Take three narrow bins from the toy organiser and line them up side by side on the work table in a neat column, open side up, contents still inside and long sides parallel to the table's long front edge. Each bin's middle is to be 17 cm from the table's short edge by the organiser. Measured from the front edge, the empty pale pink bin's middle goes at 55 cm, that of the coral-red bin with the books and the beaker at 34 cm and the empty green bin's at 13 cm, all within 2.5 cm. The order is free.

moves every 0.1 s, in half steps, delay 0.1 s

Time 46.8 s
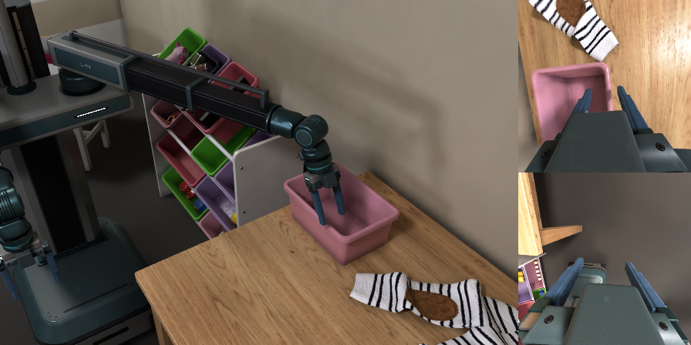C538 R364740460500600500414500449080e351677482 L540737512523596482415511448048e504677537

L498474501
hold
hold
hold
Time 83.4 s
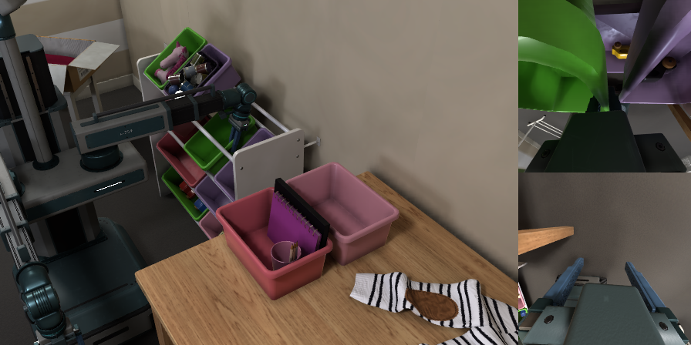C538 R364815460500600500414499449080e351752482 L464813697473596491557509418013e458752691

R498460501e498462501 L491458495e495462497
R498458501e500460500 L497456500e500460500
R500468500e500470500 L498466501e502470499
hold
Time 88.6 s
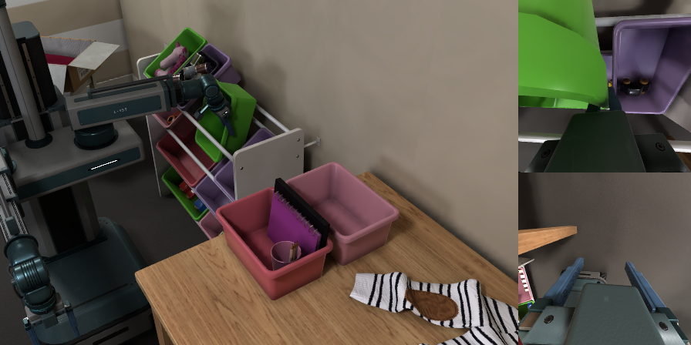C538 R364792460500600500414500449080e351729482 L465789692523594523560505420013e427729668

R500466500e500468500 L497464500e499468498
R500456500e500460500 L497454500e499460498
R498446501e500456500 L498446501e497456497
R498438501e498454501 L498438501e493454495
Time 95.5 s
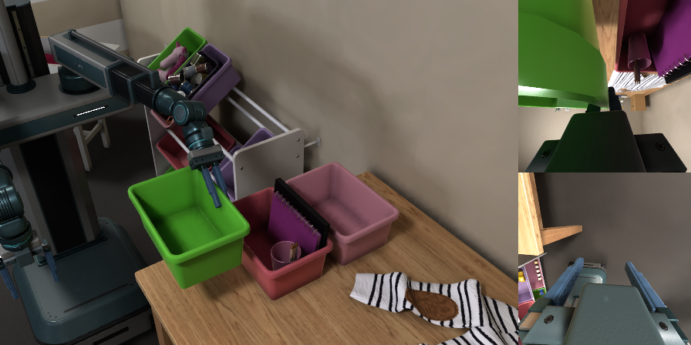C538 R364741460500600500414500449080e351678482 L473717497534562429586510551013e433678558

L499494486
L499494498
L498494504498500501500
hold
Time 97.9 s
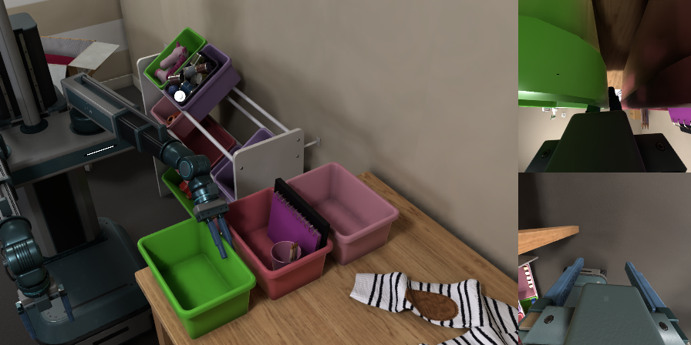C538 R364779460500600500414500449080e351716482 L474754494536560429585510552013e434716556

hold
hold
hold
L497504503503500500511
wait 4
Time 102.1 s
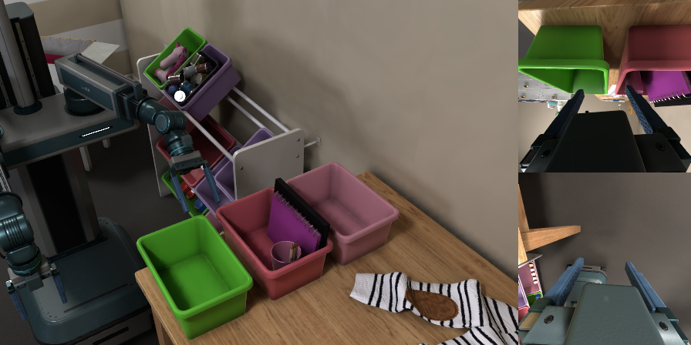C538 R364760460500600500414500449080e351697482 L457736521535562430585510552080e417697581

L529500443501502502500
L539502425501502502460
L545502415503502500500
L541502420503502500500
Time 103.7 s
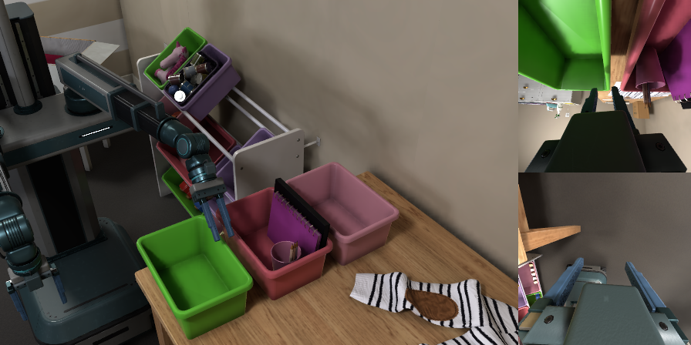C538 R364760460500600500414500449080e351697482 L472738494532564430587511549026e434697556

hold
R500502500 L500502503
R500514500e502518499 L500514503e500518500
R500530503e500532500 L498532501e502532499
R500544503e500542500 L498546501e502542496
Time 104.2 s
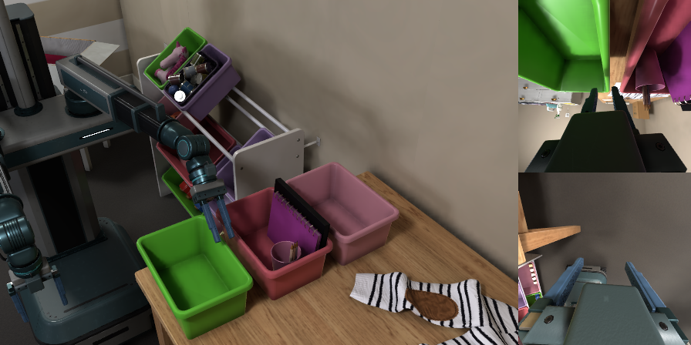C538 R364764460500600500414500449080e351701482 L472741494532564430587510549026e434701556

R498554501e500546500 L498552501e503546495
R498554501e500546500 L498554501e503546495
R498552501e500544500 L498548501e502544496
R498542501e500544500 L498536501e500544503
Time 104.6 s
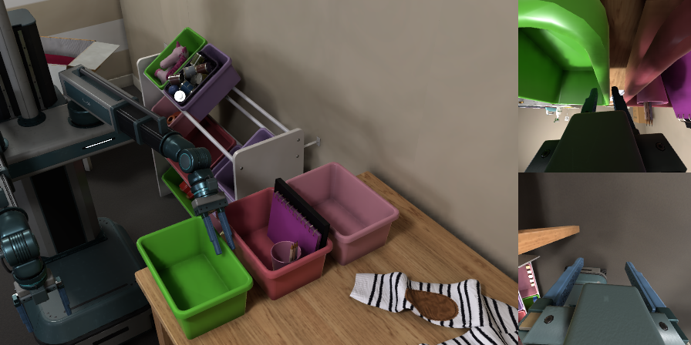C538 R364774460500600500414500449080e351711482 L472752494531565431587510549026e435711555

R500524500e500528500 L498518501e498528504
hold
hold
hold
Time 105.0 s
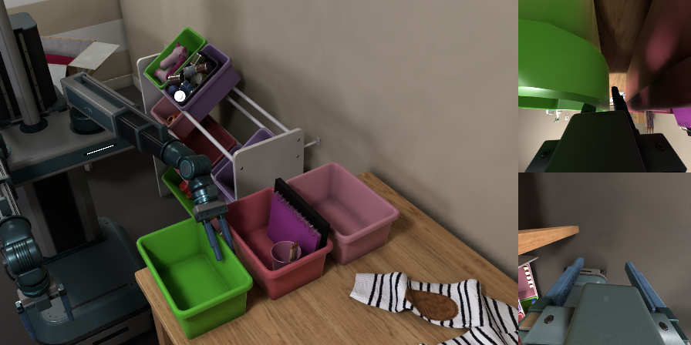C538 R364777460500600500414500449080e351715482 L472755494532564430587511549026e434715556

R498496501
L498498501500500500474
hold
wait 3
L501496502
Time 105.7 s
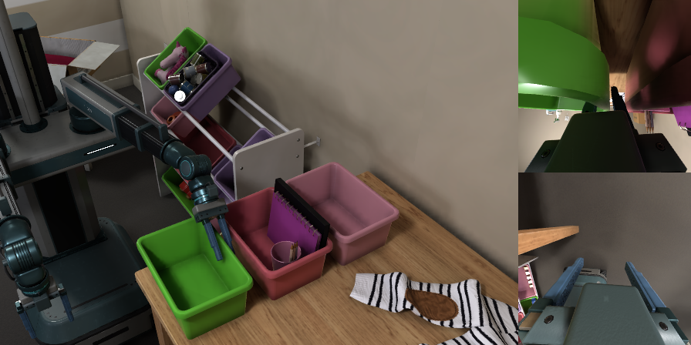C538 R364777460500600500414500449080e351714482 L472755494532564430587510549013e434714556

hold
hold
L498496501
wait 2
L502496499500498500500
L504496499500496500500
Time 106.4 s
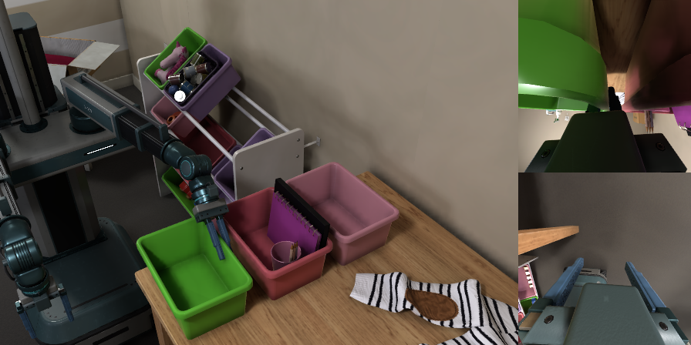C538 R364777460500600500414500449080e351714482 L472755494532564430587510549013e434714555

L507496499500494500500
L507496499
hold
hold
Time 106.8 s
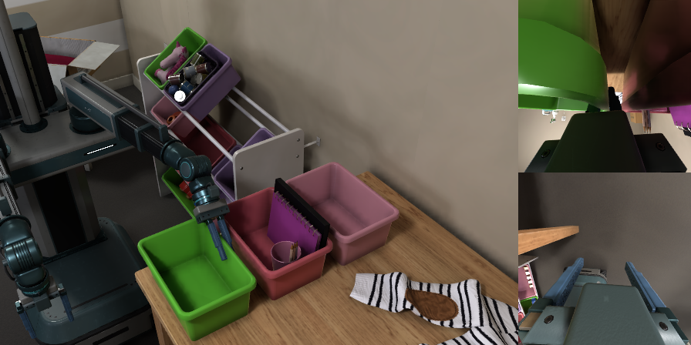C538 R364777460500600500414500449080e351714482 L474755493534564431585510551013e435714554

hold
L498496501498498501510
L498496501498498501506
L498496501500500500500
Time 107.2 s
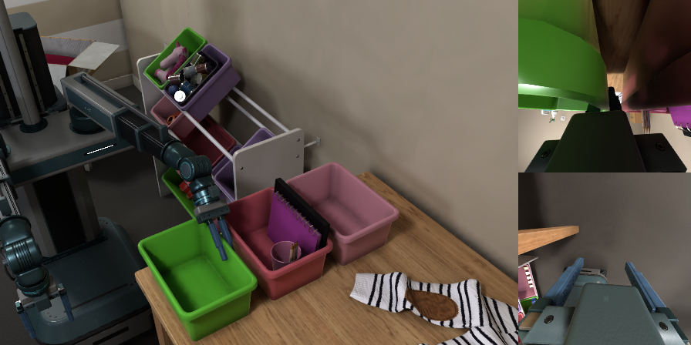C538 R364777460500600500414500449080e351715482 L474755493534564431585511552013e435715554

hold
hold
hold
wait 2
R498492501 L498492501
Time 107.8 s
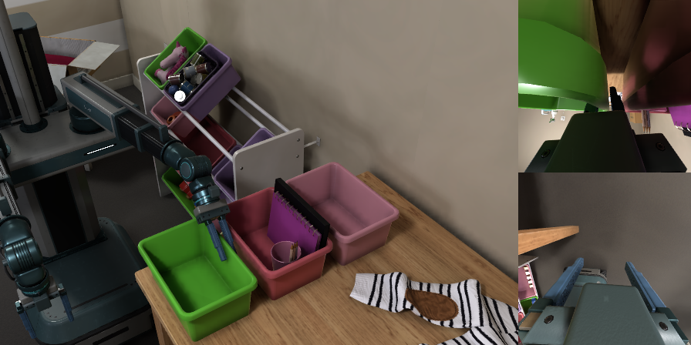C538 R364777460500600500414500449080e351714482 L474755493534564431585510552019e435714554

R498480501e500482500 L498480501e502482499
R498462501e500468500 L498462501e500468500
R498448501e500456500 L498448501e500456503
R498440501e500454500 L498438501e498454504
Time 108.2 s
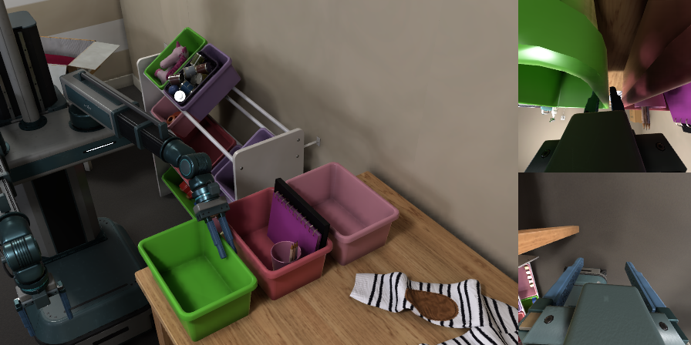C538 R364773460500600500414500449080e351708482 L474750493534564431585510552019e435708554

R498438501e500454500 L500438503e498454504
R501438502e500456500 L500442503e500456503
R501446502e502456499 L500452500e502456496
R498462501e500466500 L500468500e505466493
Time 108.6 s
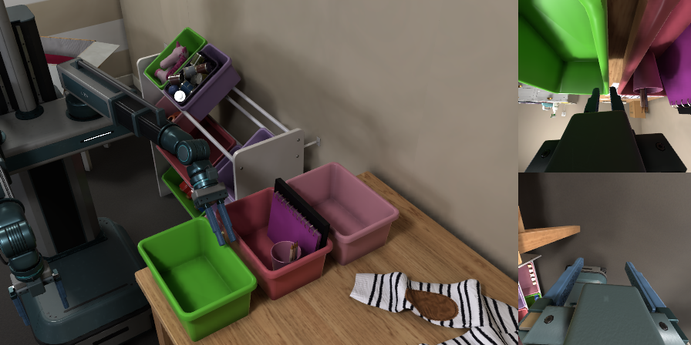C538 R364762460500600500414500449080e351698482 L474739493535563430585510552019e434698555

R498482501
hold
hold
hold
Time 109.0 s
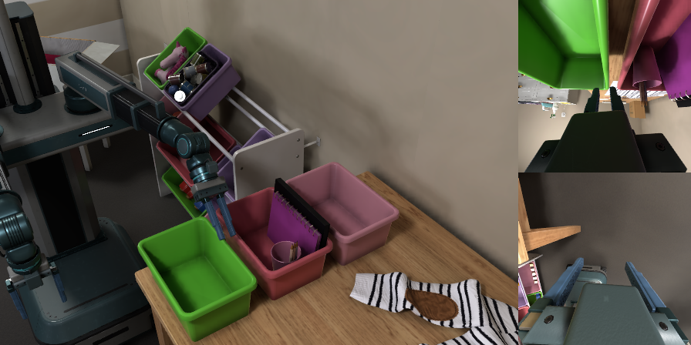C538 R364759460500600500414500449080e351696482 L474737493534564431585510552019e435696554

hold
L493496511500500500540
L486496521500500500540
L474496541500500500540
L464496557500500500540
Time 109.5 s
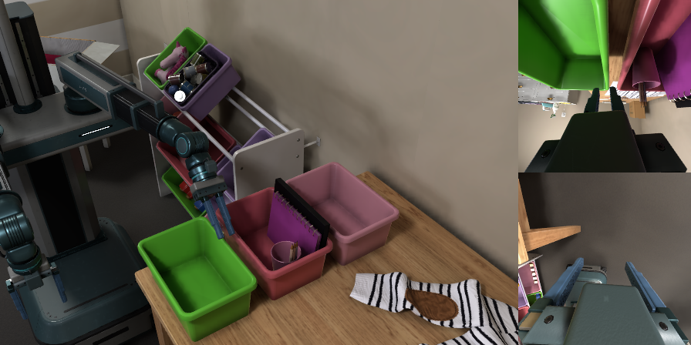C538 R364759460500600500414500449080e351696482 L472737496534564431585510552019e432696559

L454496576500500500540
L448496586500500500540
L452498580500500500540
L460498568500500500540
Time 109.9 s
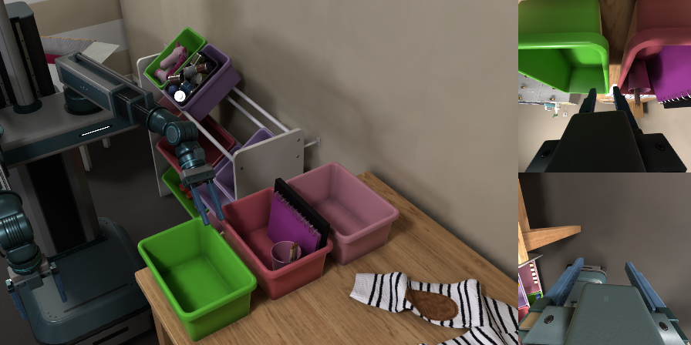C538 R364759460500600500414500449080e351696482 L462737512534564431585510552046e421696574

L472498548500500500527
L483498529
L492498512
L497498505
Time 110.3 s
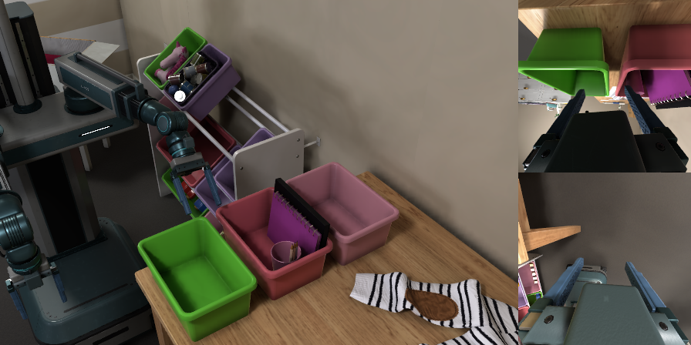C538 R364759460500600500414500449080e351696482 L457737521534564431585510552080e417696581

hold
hold
hold
hold
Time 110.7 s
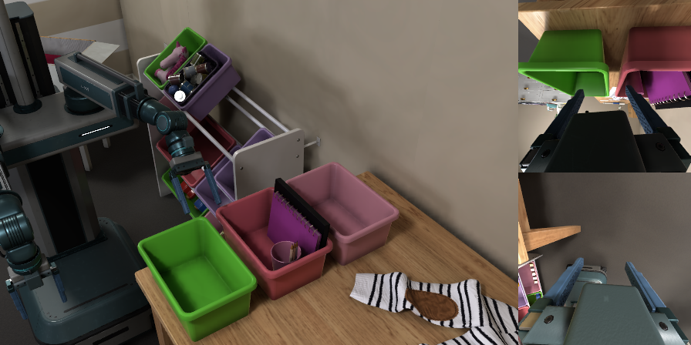C538 R364759460500600500414500449080e351696482 L457737521534564431585510552080e417696581

hold
hold
hold
hold
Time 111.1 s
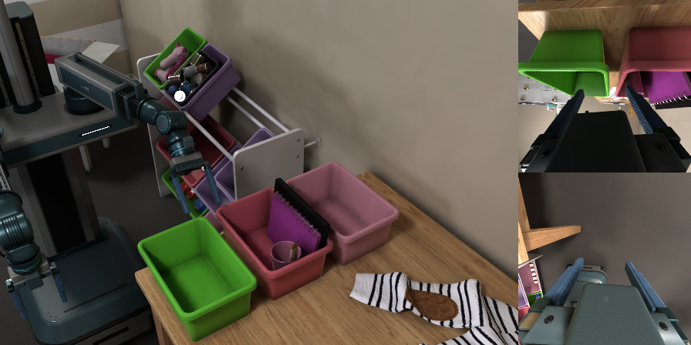C538 R364759460500600500414500449080e351696482 L457737521534564431585510552080e417696581

done
